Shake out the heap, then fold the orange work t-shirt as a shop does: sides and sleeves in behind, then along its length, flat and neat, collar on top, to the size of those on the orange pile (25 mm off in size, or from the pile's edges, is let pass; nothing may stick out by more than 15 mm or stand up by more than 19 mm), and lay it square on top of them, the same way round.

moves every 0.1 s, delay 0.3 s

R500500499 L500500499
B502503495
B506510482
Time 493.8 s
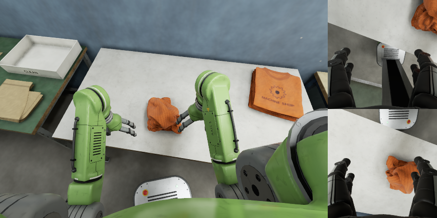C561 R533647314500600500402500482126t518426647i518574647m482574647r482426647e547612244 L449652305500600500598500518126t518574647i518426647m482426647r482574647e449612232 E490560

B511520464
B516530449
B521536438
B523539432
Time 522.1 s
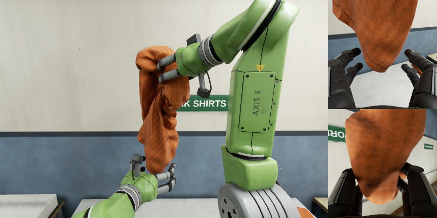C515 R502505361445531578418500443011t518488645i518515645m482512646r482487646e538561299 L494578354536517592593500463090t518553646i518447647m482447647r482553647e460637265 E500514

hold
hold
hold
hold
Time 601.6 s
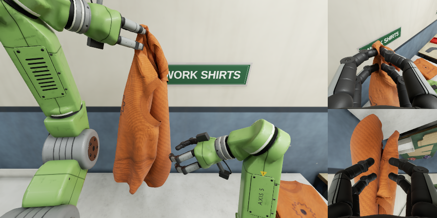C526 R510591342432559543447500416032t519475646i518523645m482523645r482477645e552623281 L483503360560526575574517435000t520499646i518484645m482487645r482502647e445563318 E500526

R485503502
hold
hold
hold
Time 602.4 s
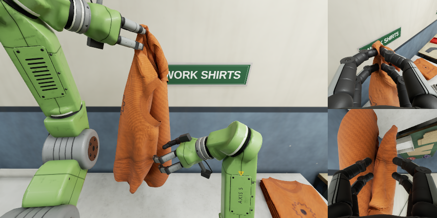C526 R500593344431559543447500415042t519471647i518529647m482529646r482472647e545625283 L483503360560526575574517435000t520499646i518484645m482487645r482502647e445563318 E500526

hold
hold
hold
R495500501
R489501504
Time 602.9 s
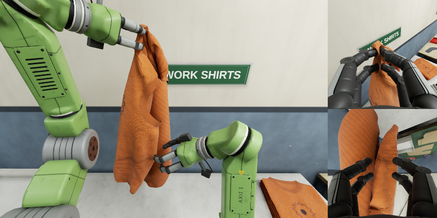C526 R500593345431559543447500415042t519471647i518529647m482529646r482472647e545625283 L483503360561526575574517435000t520499646i518484645m482487645r482502647e445563318 E500526

R486501506
R485501506
R486501506
R486501505
R487501505
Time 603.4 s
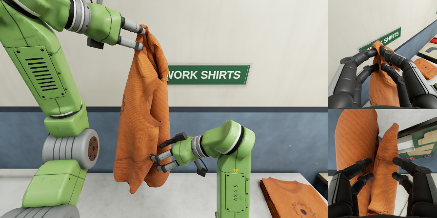C526 R496594347431559543447500415042t519471647i518529647m482529646r482472647e543625284 L483503360560526575574517435000t520499646i518484645m482487645r482502647e445563318 E500526

R487501504
R492500502
hold
R501499499
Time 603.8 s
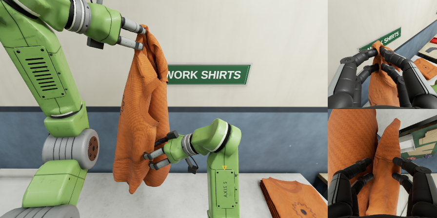C527 R490594350431559543447500415042t519471647i518529647m482529646r482472647e540625285 L483503360560526575574517435000t520499646i518484645m482487645r482502647e445563318 E500526

hold
hold
hold
hold
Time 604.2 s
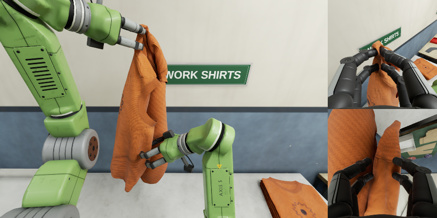C527 R488595351431559543447500415042t519471647i518529647m482529646r482472647e539624286 L483503360561526575574517435000t520500646i518484645m482487645r482502647e445563318 E500526

hold
hold
hold
hold
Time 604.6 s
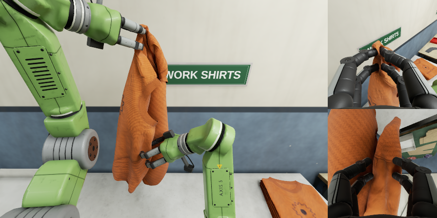C526 R488595351431559543447500415042t519471647i518529647m482529646r482472647e539625286 L483503360561526575574517435000t520500646i518484645m482487645r482502647e445563318 E500526

hold
hold
hold
hold
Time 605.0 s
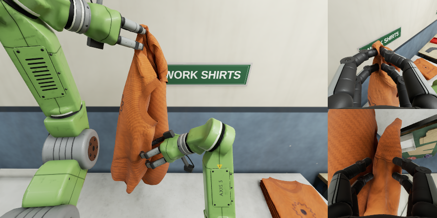C526 R488595351431559543447500415042t519471647i518529647m482529646r482472647e539625286 L483503360561526575574517435000t520500646i518484645m482487645r482502647e445563318 E500526

hold
hold
hold
hold
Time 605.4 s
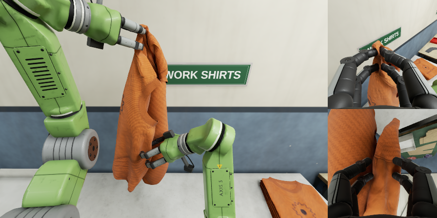C526 R488595351431559543447500415042t519471647i518529647m482529646r482472647e539625286 L483503360561526575574517435000t520500646i518484645m482487645r482502647e445563318 E500526

hold
hold
hold
hold
hold
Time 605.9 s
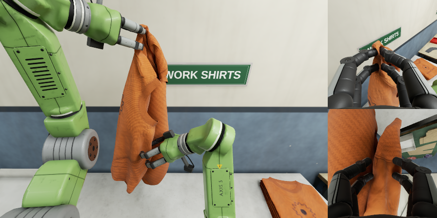C526 R488595351431559543447500415042t519471647i518529647m482529646r482472647e539625286 L483503360561526575574517435000t520500646i518484645m482487645r482502647e445563318 E500526

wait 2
Rt500495500i500505500m500505500r500495500
R501500499t500490500i500510500m500510500r500489500
Rt500485500i500515500m500515500r500485500
Rt500487500i500514500m500514500r500486500
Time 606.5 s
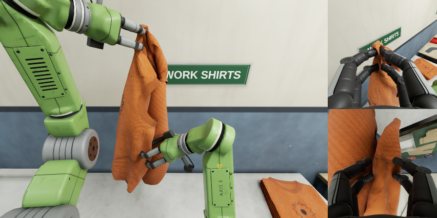C526 R488595351431559543447500415042t519471647i518529647m482529646r482471647e539625286 L483503360561526575574517435000t520500646i518484645m482487645r482502647e445563318 E500526

hold
hold
hold
hold
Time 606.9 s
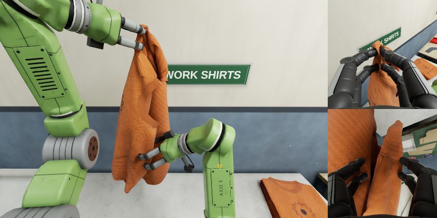C526 R488595351431559543447500415073t519455647i518544647m482544647r482456647e539625286 L483503360561526575574517435000t520500646i518484645m482487645r482502647e445563318 E500526

hold
hold
R502500499e500502504 Le500501501
Re500501504
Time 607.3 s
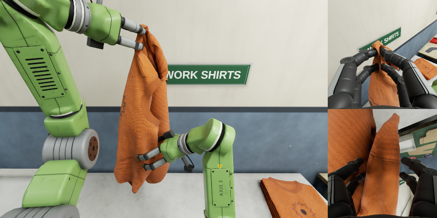C526 R488595351431559543447500415077t519453647i518547647m482547646r482453647e539625286 L483503360561526575574517435000t520500646i518484645m482487645r482502647e445563318 E500526

R502499499
hold
R501500499
R501500499
